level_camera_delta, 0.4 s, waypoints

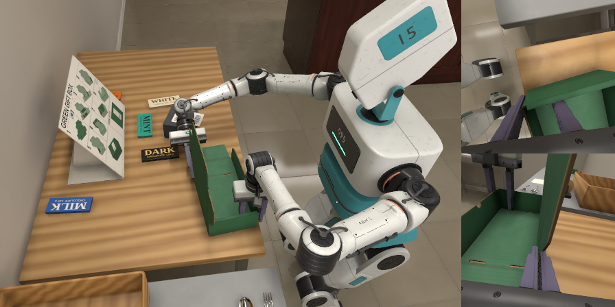R -89 978 859, 21 48 -85, -97 0 -24, 3. L 104 986 690, -1 100 0, -99 -1 -12, 50. Base. Camera 1018, 3 71 70, 100 -4 0

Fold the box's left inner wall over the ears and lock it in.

R498514503502502500497 L504501492498524498499 B500500500
